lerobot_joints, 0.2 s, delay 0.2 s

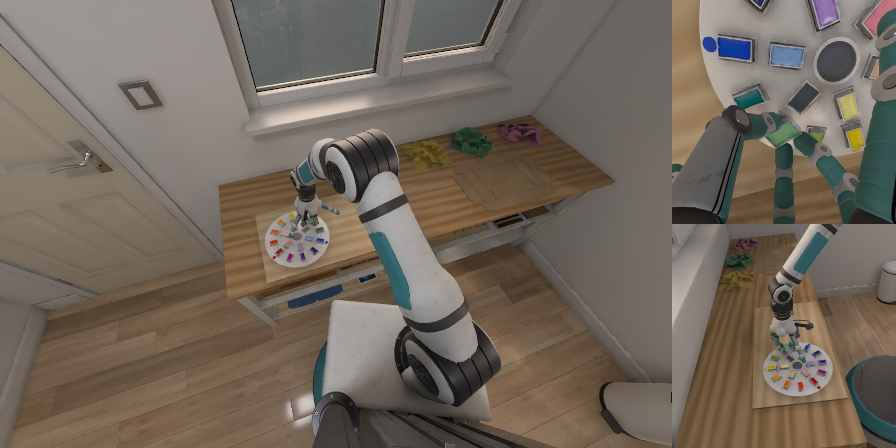R joints -35 53 87 0 40 -1, 546 347 67, 0 0 -100, 80 60 0, 20, tips 0 -18 147, 105 -35 135, 10 15 147, -11 15 146, -108 -36 133. Torso joints 693. Camera 12 195 886, 54 5 -84, 9 -100 0
{"j1.pos": -35.5, "j2.pos": 52.5, "j3.pos": 87.3, "j4.pos": -0.3, "j5.pos": 40.0, "j6.pos": -0.9, "grip.pos": 12, "thumb_x.pos": 0.0, "thumb_y.pos": -17.7, "thumb_z.pos": 146.8, "index_x.pos": 105.4, "index_y.pos": -34.6, "index_z.pos": 134.9, "middle_x.pos": 10.4, "middle_y.pos": 14.5, "middle_z.pos": 146.5, "ring_x.pos": -10.5, "ring_y.pos": 14.6, "ring_z.pos": 146.5, "little_x.pos": -108.2, "little_y.pos": -35.5, "little_z.pos": 133.4, "t1.pos": 693.4}

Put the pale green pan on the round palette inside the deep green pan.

{"j1.pos": -38.0, "j2.pos": 53.9, "j3.pos": 87.2, "j4.pos": 0.5, "j5.pos": 38.8, "j6.pos": -13.8, "grip.pos": 11, "thumb_x.pos": 0.0, "thumb_y.pos": -15.3, "thumb_z.pos": 146.5, "index_x.pos": 105.1, "index_y.pos": -34.4, "index_z.pos": 135.2, "middle_x.pos": 9.5, "middle_y.pos": 12.7, "middle_z.pos": 145.8, "ring_x.pos": -9.4, "ring_y.pos": 13.1, "ring_z.pos": 146.8, "little_x.pos": -107.7, "little_y.pos": -35.3, "little_z.pos": 134.1, "t1.pos": 693.4}
